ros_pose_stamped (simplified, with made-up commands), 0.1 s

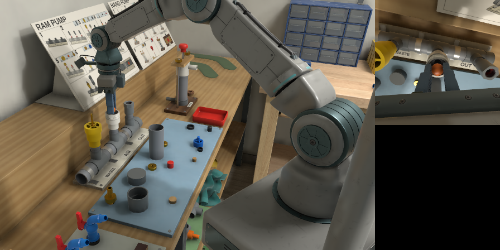R 694 136 953, 0 0 -100, 76 -66 0, 19. Base. Camera -204 589 1433, 67 -57 -48, -64 -77 4
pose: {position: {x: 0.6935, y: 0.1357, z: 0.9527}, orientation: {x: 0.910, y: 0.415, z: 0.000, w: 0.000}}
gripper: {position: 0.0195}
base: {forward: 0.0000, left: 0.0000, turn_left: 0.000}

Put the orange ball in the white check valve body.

pose: {position: {x: 0.6930, y: 0.1356, z: 0.9503}, orientation: {x: 0.910, y: 0.415, z: 0.000, w: 0.000}}
gripper: {position: 0.0000}
